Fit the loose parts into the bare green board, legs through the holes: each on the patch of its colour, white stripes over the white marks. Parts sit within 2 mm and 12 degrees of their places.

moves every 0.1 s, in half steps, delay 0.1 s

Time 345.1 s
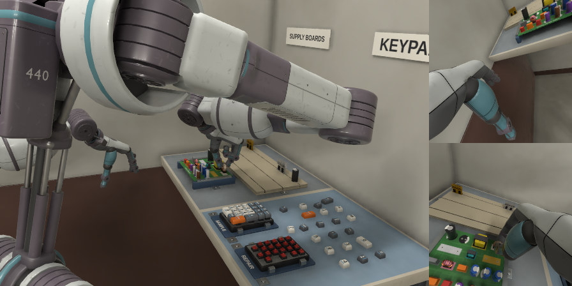C519 R510615542495597524597499524000t522543653i524571655m509555579e575551452 L416636556502600504443505418119t521514652i530370654m506370654e308597466

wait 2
R500504500t501505499i501495499
R500508500t500500499i500499500
Rt500499500i500501500
Rt500499500
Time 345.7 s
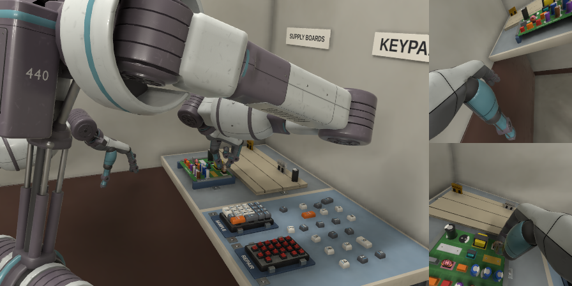C519 R510616542495597524597499524001t521542653i524572655m509555579e575552452 L416636556502600504443505418119t521514652i530370654m506370654e308597466

Rt500499500i500501499
Ri500501500
Rt500495500i499505500m500500501
Ri499506500m500499506
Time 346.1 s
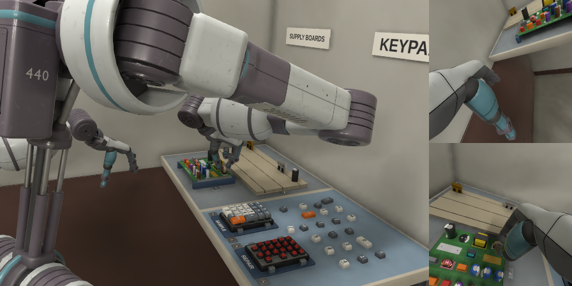C519 R509617542495597524597499524003t521540653i524573655m509555579e575552452 L416636556502600504443505418119t521514652i530370654m506370654e308597466

Rt500497500i499504500m500499505
R502496499t501500500m500499509
R504480499t500498500i499503500e504484502
R514460498499504498500t500496500i499505500m500500506e510474499
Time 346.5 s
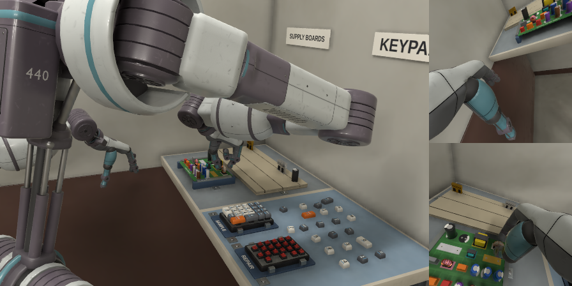C519 R510616542495597524597499524009t521537653i523578655m509554585e575552452 L416636556502600504443505418119t521514652i530370654m506370654e308597466

R547450496496510498500e519466489
R581456493490516498500i500503500m500500503e527464474
R610468490486520499500e533464461
R621476490486522499500e530466458
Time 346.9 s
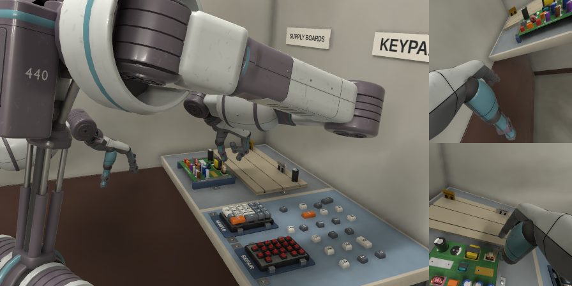C519 R518608541497598521598499518015t521533653i523583655m509554591e578546449 L416636556502600504443504418119t521514652i530370654m506370654e307597466

R626488489484524500500e527472458
R624494488483524499500e522476465
R623500489483524499500e518478469
R618508490486524499500e515484474
